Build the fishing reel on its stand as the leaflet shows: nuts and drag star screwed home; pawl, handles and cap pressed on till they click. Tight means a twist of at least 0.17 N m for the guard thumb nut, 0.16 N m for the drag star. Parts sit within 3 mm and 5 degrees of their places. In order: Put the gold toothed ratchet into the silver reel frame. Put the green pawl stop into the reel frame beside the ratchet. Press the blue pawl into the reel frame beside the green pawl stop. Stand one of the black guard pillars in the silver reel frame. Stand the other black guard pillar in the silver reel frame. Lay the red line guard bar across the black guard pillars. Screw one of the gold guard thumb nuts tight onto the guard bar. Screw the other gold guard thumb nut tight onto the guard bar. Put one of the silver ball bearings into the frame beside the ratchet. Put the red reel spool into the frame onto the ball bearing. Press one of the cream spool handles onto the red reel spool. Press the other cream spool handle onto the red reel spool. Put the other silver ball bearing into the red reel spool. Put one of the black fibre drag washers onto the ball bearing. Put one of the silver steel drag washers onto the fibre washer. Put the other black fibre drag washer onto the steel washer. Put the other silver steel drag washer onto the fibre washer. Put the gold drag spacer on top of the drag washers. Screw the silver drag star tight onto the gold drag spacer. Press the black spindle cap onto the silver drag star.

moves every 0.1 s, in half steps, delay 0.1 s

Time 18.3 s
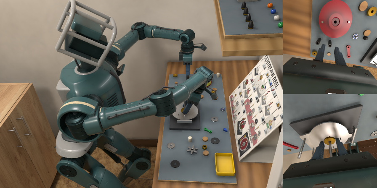C537 R524732518460591505487500401045e499668458 L538726588500600500485500401031e476677632

hold
hold
hold
R502484499
R500468500
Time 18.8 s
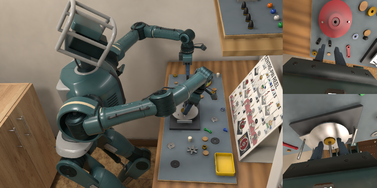C537 R524732518460591505487500401044e499668458 L538726588500600500485500401031e476677632

R500456500
R500448500
R501430498
R504418493500504500500
